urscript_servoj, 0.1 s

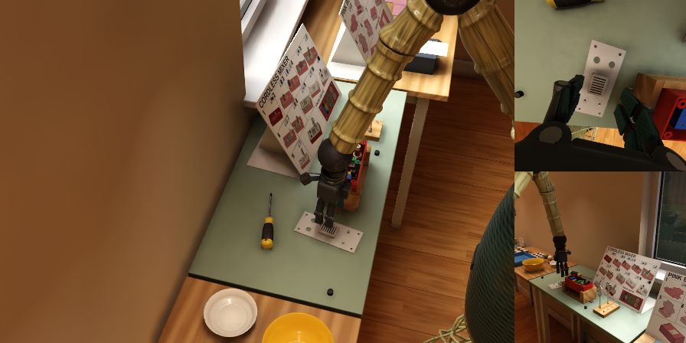R joints 144 1 16 126 -31 -22 44, 579 -106 91, 1 -1 -100, -4 -100 1, 63. Torso joints 626. Base. Camera 286 888 1393, 31 -60 -74, -91 -42 -4
servoj([2.5179, 0.0205, 0.2798, 2.1992, -0.5450, -0.3815, 0.7699])
rq_move(111)
set_torso([0.626])
set_base([0.000, 0.000, 0.0000])

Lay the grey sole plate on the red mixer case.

servoj([2.4738, -0.0025, 0.2774, 2.1909, -0.5580, -0.3380, 0.7845])
set_base([0.000, 0.000, 0.0004])
